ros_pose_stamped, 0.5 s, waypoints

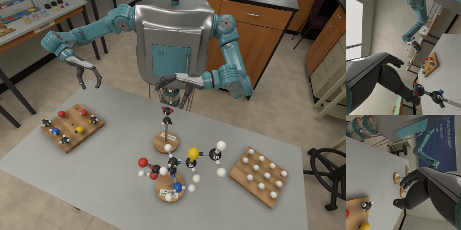R 360 -346 217, 53 19 -83, -20 97 9, 43, tips 15 18 125, 24 76 126, 7 76 126. L 460 31 300, 33 -56 -76, 26 83 -50, 96, tips 15 12 123, 24 -105 124, 6 -106 125. Base. Camera 951 66 779, -64 -3 -77, -10 99 5
right_pose: {position: {x: 0.3597, y: -0.3461, z: 0.2172}, orientation: {x: -0.085, y: 0.952, z: 0.074, w: 0.285}}
right_gripper: {position: 0.0429}
right_thumb: {thumb_x: 0.0149, thumb_y: 0.0179, thumb_z: 0.1247}
right_index: {index_x: 0.0238, index_y: 0.0758, index_z: 0.1258}
right_middle: {middle_x: 0.0068, middle_y: 0.0760, middle_z: 0.1256}
left_pose: {position: {x: 0.4602, y: 0.0306, z: 0.3001}, orientation: {x: 0.077, y: 0.935, z: -0.282, w: 0.200}}
left_gripper: {position: 0.0960}
left_thumb: {thumb_x: 0.0152, thumb_y: 0.0118, thumb_z: 0.1231}
left_index: {index_x: 0.0237, index_y: -0.1053, index_z: 0.1245}
left_middle: {middle_x: 0.0063, middle_y: -0.1056, middle_z: 0.1250}
base: {forward: 0.0000, left: 0.0000, turn_left: 0.000}

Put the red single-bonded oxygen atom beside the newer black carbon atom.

right_pose: {position: {x: 0.3578, y: -0.4081, z: 0.1009}, orientation: {x: 0.006, y: 0.955, z: -0.104, w: 0.277}}
right_gripper: {position: 0.0434}
right_thumb: {thumb_x: 0.0150, thumb_y: 0.0177, thumb_z: 0.1247}
right_index: {index_x: 0.0238, index_y: 0.0759, index_z: 0.1258}
left_pose: {position: {x: 0.4602, y: 0.0308, z: 0.3003}, orientation: {x: 0.077, y: 0.935, z: -0.282, w: 0.199}}
left_thumb: {thumb_x: 0.0156, thumb_y: 0.0117, thumb_z: 0.1228}
left_index: {index_x: 0.0236, index_y: -0.1044, index_z: 0.1245}
left_middle: {middle_x: 0.0062, middle_y: -0.1062, middle_z: 0.1247}
base: {forward: -0.0001, left: 0.0001, turn_left: 0.000}
